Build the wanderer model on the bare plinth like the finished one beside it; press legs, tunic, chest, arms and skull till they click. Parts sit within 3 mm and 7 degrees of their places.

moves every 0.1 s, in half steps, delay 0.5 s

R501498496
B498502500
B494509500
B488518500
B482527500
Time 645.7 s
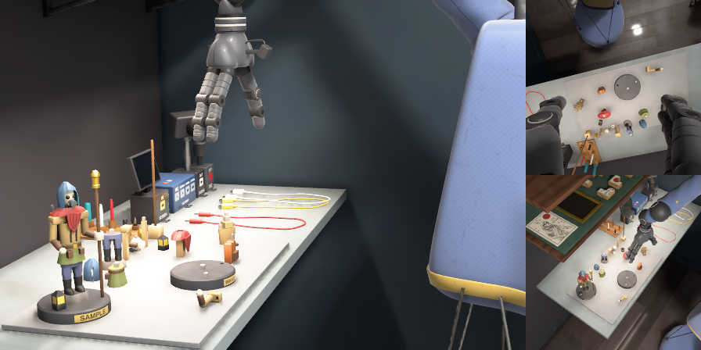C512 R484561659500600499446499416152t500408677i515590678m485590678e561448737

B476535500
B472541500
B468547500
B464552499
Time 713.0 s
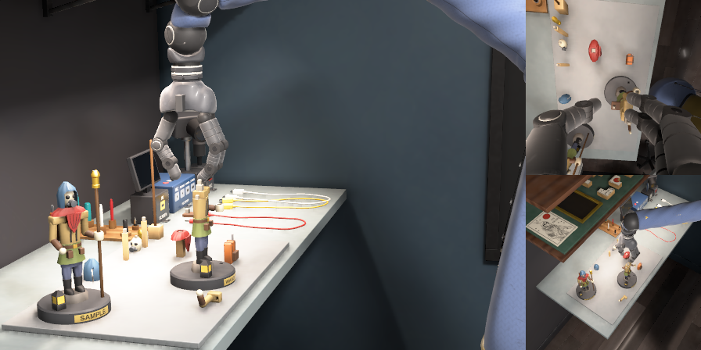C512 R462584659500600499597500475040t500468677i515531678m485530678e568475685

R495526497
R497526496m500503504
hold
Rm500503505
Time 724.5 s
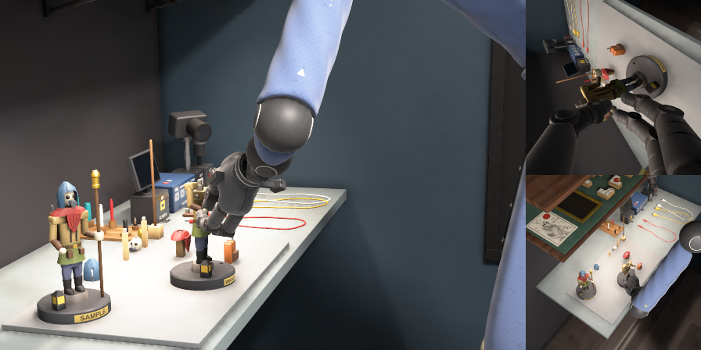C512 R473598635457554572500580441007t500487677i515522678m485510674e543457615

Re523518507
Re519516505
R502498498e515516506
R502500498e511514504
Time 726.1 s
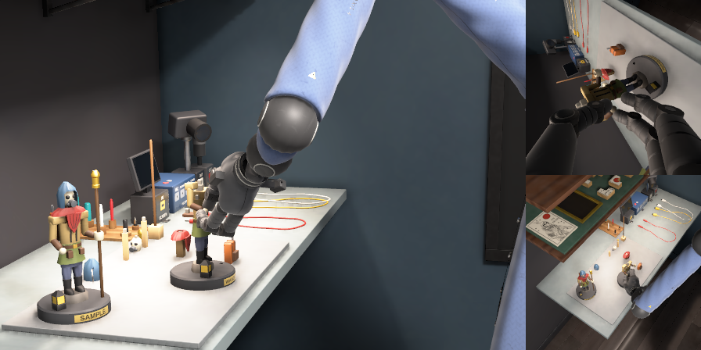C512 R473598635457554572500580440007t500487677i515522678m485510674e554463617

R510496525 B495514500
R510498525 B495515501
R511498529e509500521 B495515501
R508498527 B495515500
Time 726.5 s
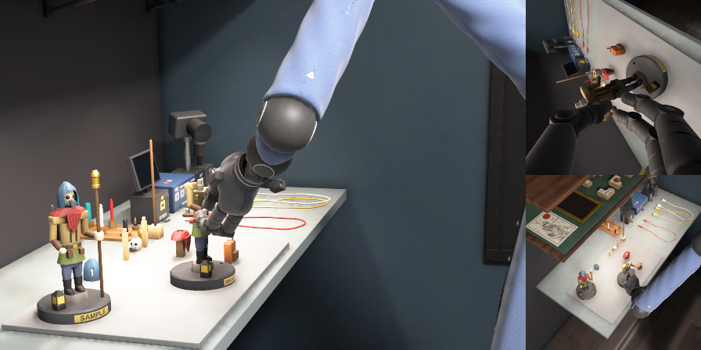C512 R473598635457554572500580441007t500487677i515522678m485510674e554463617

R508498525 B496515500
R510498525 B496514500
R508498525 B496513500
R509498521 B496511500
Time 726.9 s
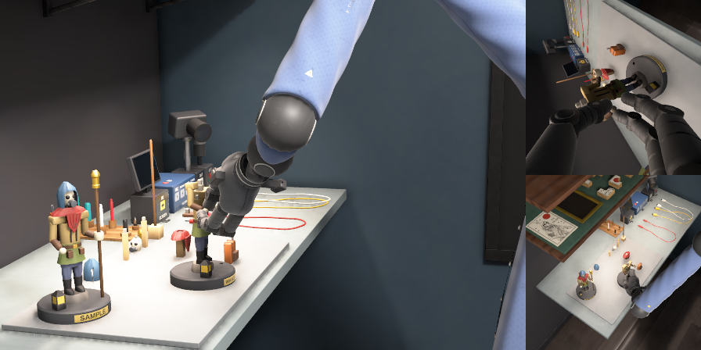C512 R473598635457554572500580441007t500487677i515522678m485510674e555463615

R506496515 B497510500
R506498511 B497508500
R504498510 B498506500
B499504500
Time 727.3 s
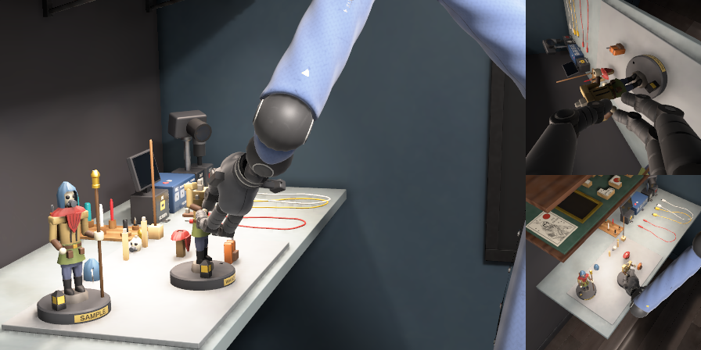C512 R473598635457554572500580441007t500487677i515522678m485510674e556463614

R502496502
R502498498
hold
hold
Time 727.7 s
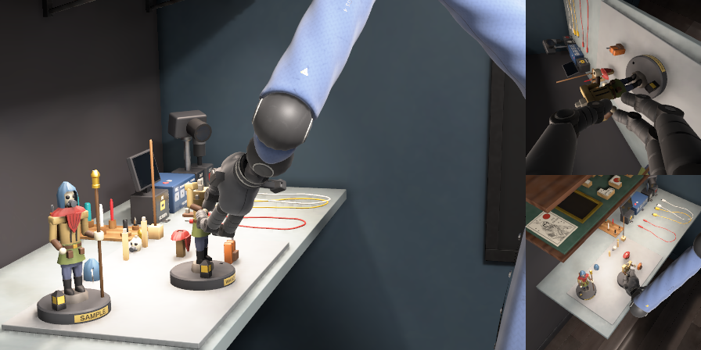C512 R473598634457554572500580441007t500487677i515522678m485510674e556463613

hold
R502502502507498503500
R503506506513494508500
R503510508518492511500
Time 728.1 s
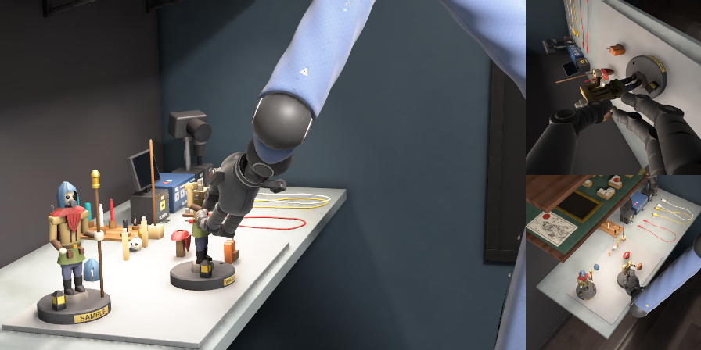C512 R473598634457554572500580441007t500487677i515522678m485510674e556463613

R505512507518492513500
R505512507518492511500
R503508504516494510500
hold
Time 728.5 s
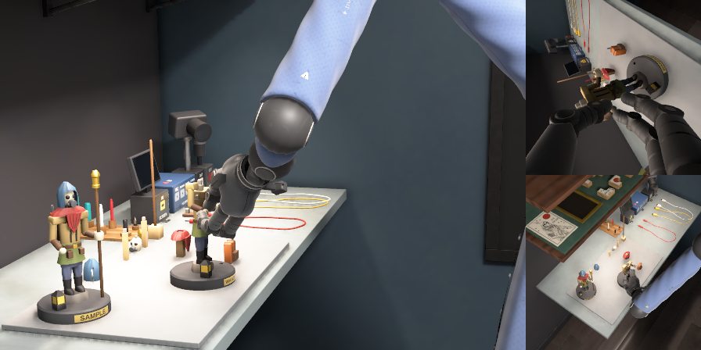C512 R473599635455551573500582443007t500487677i515522678m485510674e555463612

R502500498504498501500
hold
R502498498
hold
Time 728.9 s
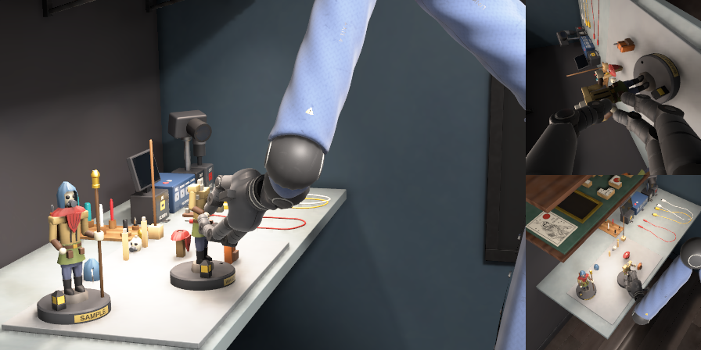C512 R474601638447537576495588453007t500487677i515522678m485510674e546468604

hold
R499496496
hold
hold
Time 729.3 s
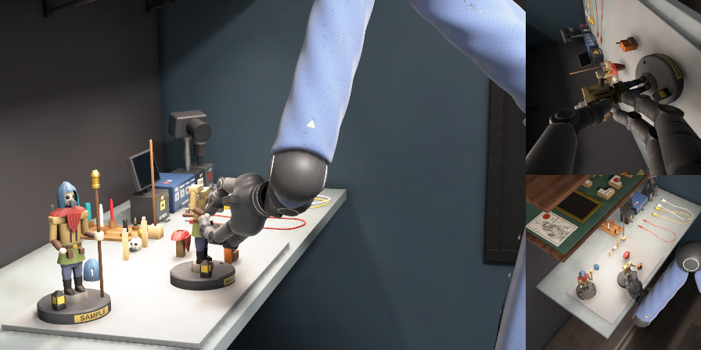C512 R474602638445534576495590456007t500487677i515522678m485510674e543470601

hold
R502500502498502502500
R505502503
R503504504498500500500
R502504500
R502504498
R501504496
R499506496
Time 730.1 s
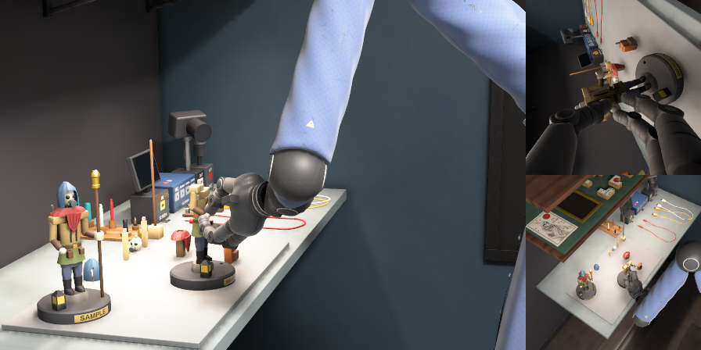C512 R474602638446535576494589455007t500487677i515522678m485510674e543470601

R499506496
hold
hold
R502498498
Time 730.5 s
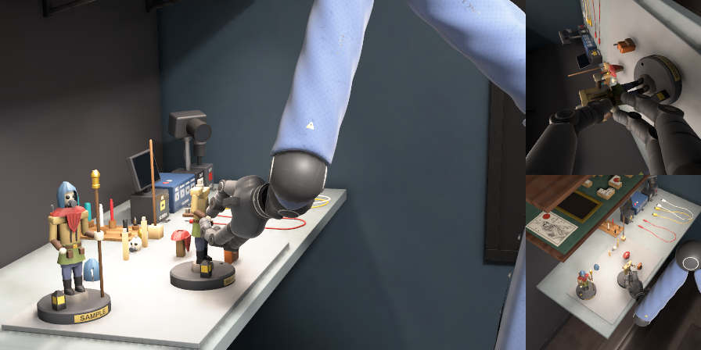C512 R474604639445535576494589454007t500487677i515522678m485510674e542471602

hold
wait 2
Rt500499500m500494498
Rt500499500m500499500
Rt500499500i500502500m500501500
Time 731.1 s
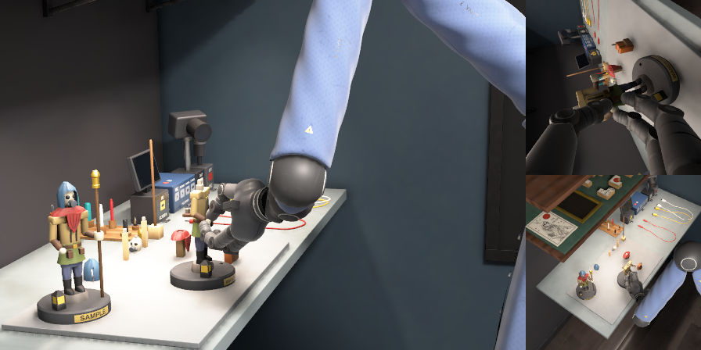C512 R474605639445535576494589454007t500487677i515522678m485510674e541472602

Rt500499499i500503500m500503500
Rt500497499i500505500m500504500
Rt500489499i500507500m500510501
Ri500504500m500511502
Rt500493500i500499500m500508503
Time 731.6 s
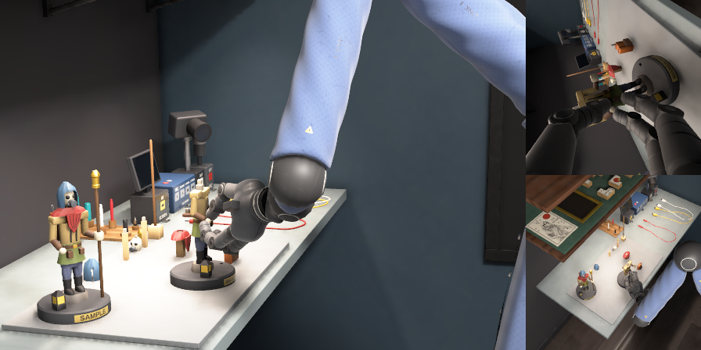C512 R474605639445535576494589454009t500484678i515522678m485510675e541472602

Ri500496500
Rm500502501
R503496493m500501501e499500494
R506494489
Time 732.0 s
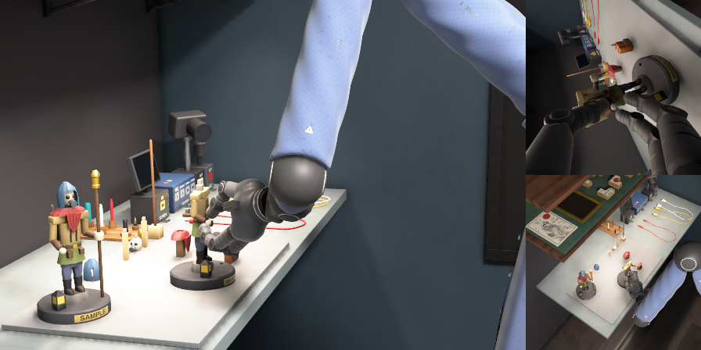C512 R474605639445535576494589454025t500476677i515528678m485519676e541472602

R510490484
R515486479
R515488477e503490479
R513490480e503488465
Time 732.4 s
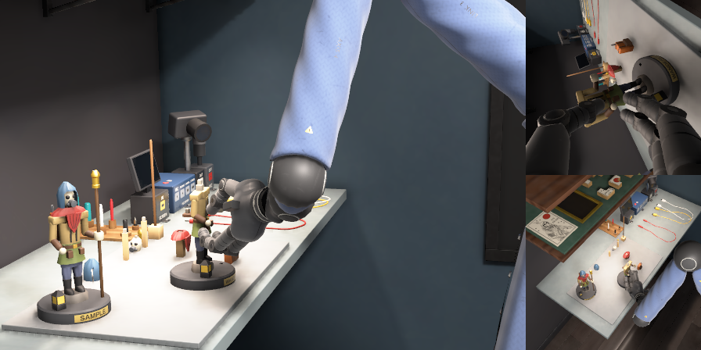C512 R474605639445535576494589454027t500474677i515525678m485523678e541472602

R508492485e501490469
R505494491
hold
hold
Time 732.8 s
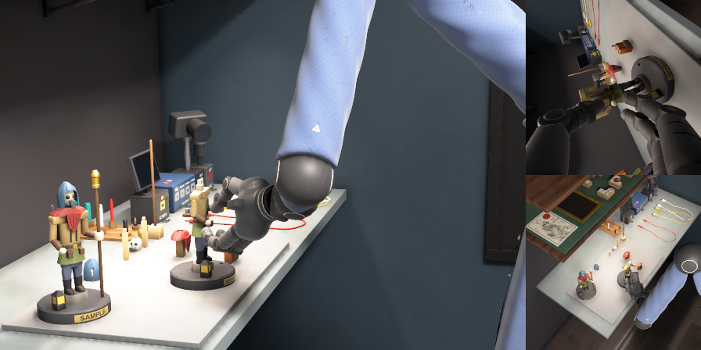C512 R477603635445535576494589454027t500474677i515524678m485524678e542470598

hold
R506490489499498496500t500494500i500506500m500506500
R511484480497496492500e531476515
R509474482489494483500e566450536
